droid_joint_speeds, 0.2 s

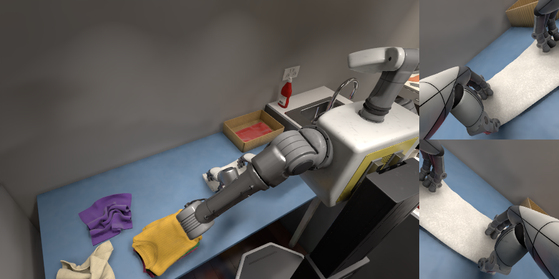R joints 49 18 -105 94 -1 -73 109, 481 72 31, 8 2 -100, 97 21 8, 49, tips 13 18 134, 25 83 135, 7 83 135, -11 84 131. L joints 6 50 -63 110 -18 -58 88, 455 258 30, 9 1 -100, -99 -7 -9, 49, tips 13 -18 134, 25 -84 135, 7 -83 135, -11 -84 132. Torso joints 906. Base. Camera -290 688 1081, 68 -33 -66, -40 -92 5

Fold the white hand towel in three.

[-0.01, -0.01, 0.00, -0.03, -0.01, 0.02, 0.00, 0.52, -0.002, -0.008, 0.000, 0.000, 0.000, 0.000, 0.000, 0.000, 0.000, 0.000, 0.000, 0.000, 0.00, -0.01, 0.00, -0.01, -0.01, 0.01, 0.00, 0.52, 0.000, 0.000, 0.000, 0.000, 0.000, 0.000, 0.000, 0.000, 0.000, 0.000, 0.000, 0.000, 0.000, 0.000, 0.000, 0.00]
